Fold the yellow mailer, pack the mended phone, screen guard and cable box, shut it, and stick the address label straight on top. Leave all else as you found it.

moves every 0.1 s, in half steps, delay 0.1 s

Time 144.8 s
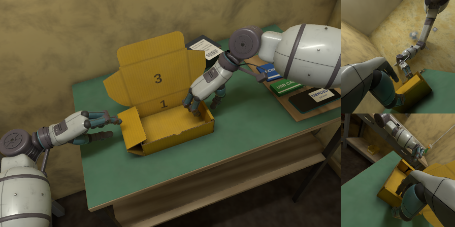C550 R510666391496599513405500468038t522529653i530587655m506587655e631608337 L438658368570560539440579487025t522473653i522410655m509446592e414651243

hold
R500498500 L500498500
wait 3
R498504502
R496506502t500501500i500498500m500498500
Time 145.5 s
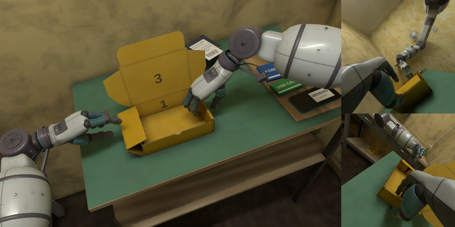C550 R510666391496599513405500468038t522529653i530587655m506587655e631608337 L438658368570560539440579487025t522473653i522410655m509446592e414651243

Rt500505500i500495500m500495500
R498502500500498500500i500495500m500495500
Rt500504500i500495500m500495500
Rt500504500i500495500m500495500
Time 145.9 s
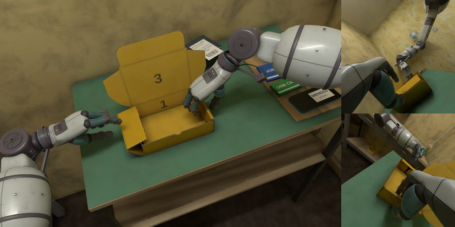C550 R510667392496599513405500467029t522533653i530582655m506583655e630608337 L438658368570560539440579487025t522473653i522410655m509446592e414651243

Ri500495500m500495500
Rt500504500i500495500m500495500
Rt500504500i500495500m500495500
Rt500504500i500495500m500495500
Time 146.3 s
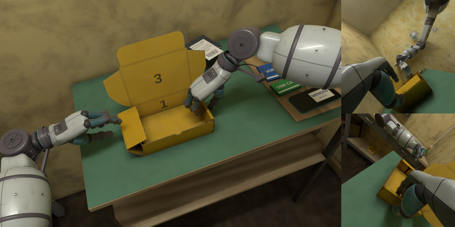C550 R510667391496599513405500467020t522537653i530577655m506577655e630608337 L438658368570560539440579487025t522473653i522410655m509446592e414651243

Rt499504500i500494500m500495500
Rt499504500i500494500m500495500
Rt500504500i500494500m500495500
Rt500505500i500494500m500495500
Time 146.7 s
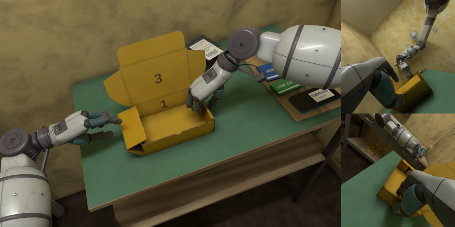C550 R510667391495599513405500467009t521541653i530570655m506571655e630608337 L438658368570560539440579487025t522473653i522410655m509446592e414651243

Rt500500499i500499500m500497500
R500500500t501507498i500495498m500498499
Rt501514496i499491496m500496498
Rt502520494i499488495m500495497
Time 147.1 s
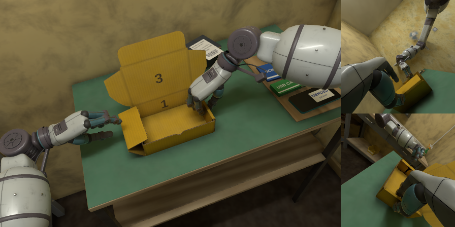C550 R510667391496599513405500467007t521541653i530568655m506569655e630608337 L438658368570560539440579487025t522473653i522410655m509446592e414651243

hold
Rt502519494i500487495m501494497
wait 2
L516514503
L534526507
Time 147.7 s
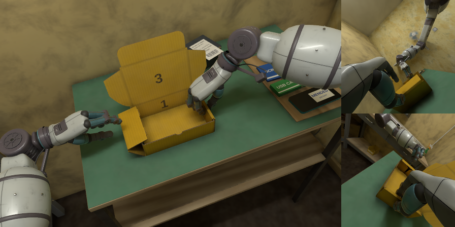C550 R510667391495599513405500467004t521543653i530568655m506568655e630608337 L438658368570560539440579487025t522473653i522410655m509446592e415651243

L542530509
L540522511500498500500
L536510511498498502500
L534500511496498508500e498498498
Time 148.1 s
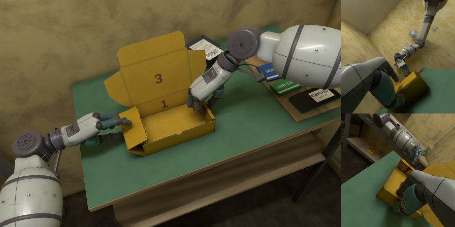C550 R510667392495599513405500467004t521543653i530568655m506568655e630608337 L446664370570560539440579486025t522473653i522410655m509446592e419655244

L530490509491498522500
L532488509487496534500
L534486509485494542500
L536490511483492543500
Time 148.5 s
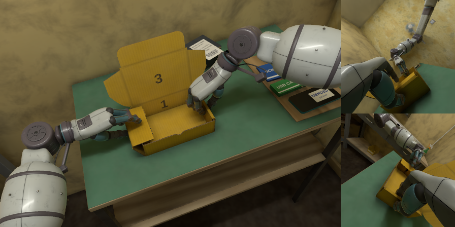C550 R510667392496599513405500467004t521543653i530567655m506568655e630608337 L452663372557574535427565479026t522474653i522410655m509446592e413650243

L534492511483492541500
L532496509483494539500t500499500
L528504507480494545500
L522510507478492551500
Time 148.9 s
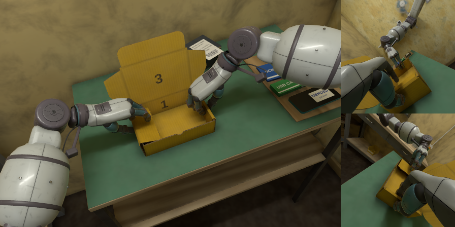C550 R510667391496599513405500467004t521543653i530567655m506568655e630608337 L458663374529592526412537468027t521475653i522410655m509446592e406641248

L518512507478492553500
L514516504478492551500t500499500i500502500
L510516504483492543500t500496500i500503500
L504516502487494534500t501486498i501513498m500500498
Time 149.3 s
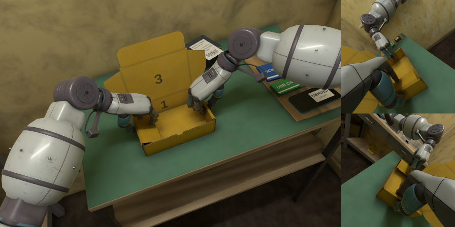C550 R510667391496599513405500467004t521543653i530567655m506568655e630608337 L459666374491599511408497460026t521475653i522411655m509446592e405633260

L498512500491494520500t502474494i503524494m500501496
L496510498496496508500t503466489i505531489
L496508498500498500500i504522492m500500496
L496506498502498494500t504470489i502514495m500500496
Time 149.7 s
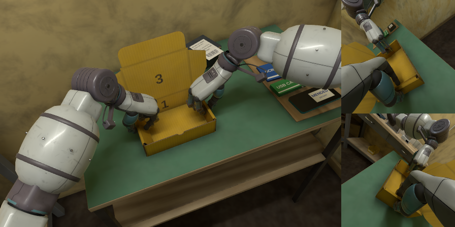C550 R510667392496599513405500468005t521542653i530566655m506568654e630608337 L458668374478597506411483457000t521461651i526435648m509447589e405631262

L498506500504498492500t504473491i501508498m500500496
Rt503520494i499489496 L498508500502496492500t505473491i502510497m500500496
L498510500t505472490i502513496m500500496
L496512500500496496500t505471489i502516494m500500496
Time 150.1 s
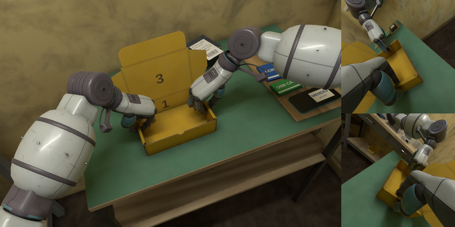C550 R510667392496599514405500468005t521542653i530566655m506568654e630608337 L457668374482598507412487455000t521457650i526434650m509446584e404632260

L494516500500494496500t505473490i502515494m500500497
L490518500500492498500t506473490i503516494m500499497
L490518500t506473489i503517493
L492518500500498500500t505474490i504520491m500498498
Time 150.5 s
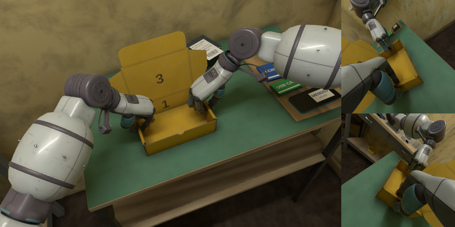C550 R510667391496599513405500468004t521542653i530567655m506568654e630608337 L456668373483598507414488451000t520455651i525433651m509446580e404632258

hold
L492518500500500498500
L490516500504502488500
L488516498511504480500
